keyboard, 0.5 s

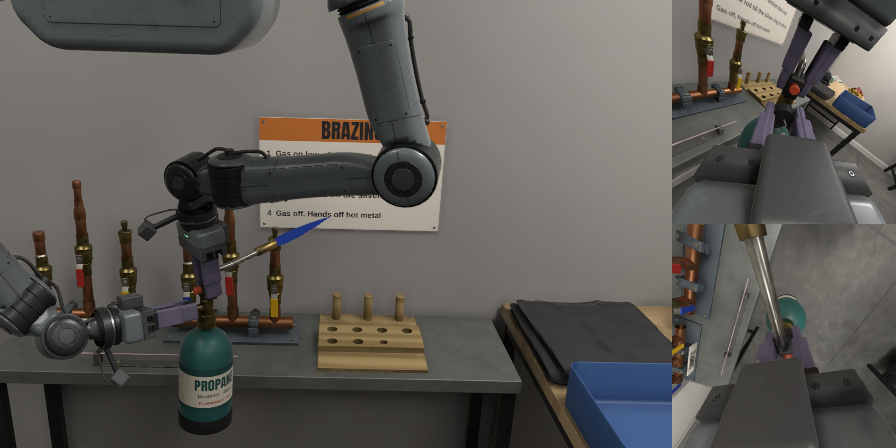R -214 476 1053, 10 99 7, 58 0 -81, 24. L -251 511 1026, 81 5 58, 58 -23 -78, 28. Base. Camera 1472, 1 32 95, 100 -3 0

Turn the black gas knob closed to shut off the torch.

R> x24 L> i47 e3 j34 x28
